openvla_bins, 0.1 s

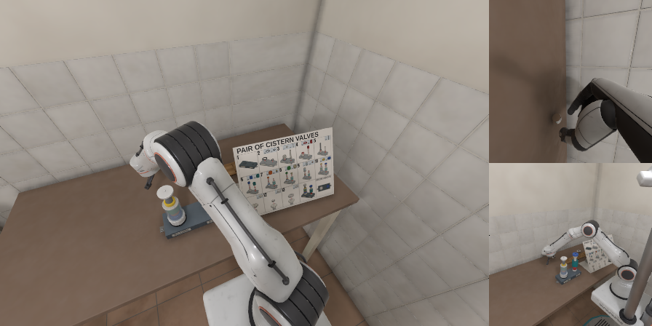R -315 -32 995, 54 7 84, -70 -51 50, 20, tips 21 37 176, 21 96 178, 9 61 105, -14 57 93, -30 56 84. Base. Camera 737, 0 -70 -71

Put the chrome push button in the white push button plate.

128 132 132 128 128 128 39 128 128 128 128 128 128 128 128 128 128 128 128 128 128 128 128 128 128
